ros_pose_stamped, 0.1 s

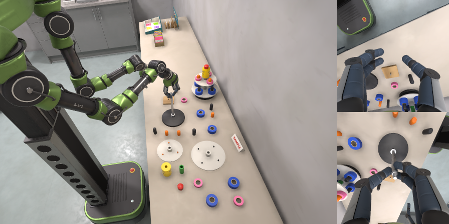R 563 163 215, -1 0 -100, -97 -25 1, 0, tips 0 -9 143, 12 10 145, -12 5 144. L 408 411 133, 0 0 -100, 47 88 0, 40, tips 0 29 145, 12 -28 146, -12 -28 146. Base. Camera 486 -747 1044, 3 68 -73, 99 -13 -7
right_pose: {position: {x: 0.5631, y: 0.1627, z: 0.2154}, orientation: {x: 0.789, y: -0.614, z: -0.003, w: 0.002}}
right_gripper: {position: 0.0000}
right_thumb: {thumb_x: 0.0000, thumb_y: -0.0094, thumb_z: 0.1427}
right_index: {index_x: 0.0115, index_y: 0.0098, index_z: 0.1452}
right_middle: {middle_x: -0.0115, middle_y: 0.0055, middle_z: 0.1437}
left_pose: {position: {x: 0.4075, y: 0.4111, z: 0.1326}, orientation: {x: -0.243, y: -0.970, z: 0.001, w: 0.001}}
left_gripper: {position: 0.0400}
left_thumb: {thumb_x: 0.0000, thumb_y: 0.0293, thumb_z: 0.1453}
left_index: {index_x: 0.0115, index_y: -0.0278, index_z: 0.1465}
left_middle: {middle_x: -0.0115, middle_y: -0.0278, middle_z: 0.1465}
base: {forward: 0.0000, left: 0.0000, turn_left: 0.000}

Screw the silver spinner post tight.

right_pose: {position: {x: 0.5632, y: 0.1610, z: 0.2155}, orientation: {x: 0.572, y: -0.820, z: 0.000, w: 0.000}}
right_thumb: {thumb_x: 0.0000, thumb_y: 0.0026, thumb_z: 0.1367}
right_index: {index_x: 0.0115, index_y: -0.0012, index_z: 0.1402}
right_middle: {middle_x: -0.0115, middle_y: -0.0015, middle_z: 0.1407}
left_pose: {position: {x: 0.4072, y: 0.4110, z: 0.1328}, orientation: {x: -0.243, y: -0.970, z: 0.001, w: 0.000}}
left_gripper: {position: 0.0403}
left_thumb: {thumb_x: 0.0000, thumb_y: 0.0296, thumb_z: 0.1454}
left_index: {index_x: 0.0115, index_y: -0.0281, index_z: 0.1466}
left_middle: {middle_x: -0.0115, middle_y: -0.0281, middle_z: 0.1466}
base: {forward: 0.0000, left: -0.0001, turn_left: -0.001}
